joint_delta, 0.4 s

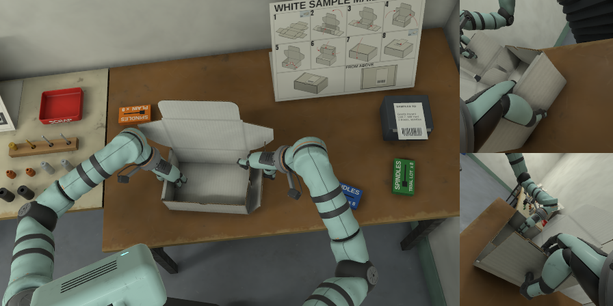R joints 50 41 -13 100 117 -101 -4, 522 -140 126, 4 20 -98, 21 96 20, 25, tips 14 13 90, 13 65 92, 5 36 62. L joints 60 42 -43 90 115 -92 -23, 508 99 15, 2 7 -100, 14 99 7, 2, tips 16 -33 104, 18 -49 104, 3 -47 102. Torso joints 185. Base. Camera 80 -235 1189, 41 14 -90, 14 -99 -9

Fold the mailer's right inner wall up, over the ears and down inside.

R601441379478415488607499t500501500i500500500m501500500 L491494499492492504487498t503467480i499519490m500505498 T499 B500500500
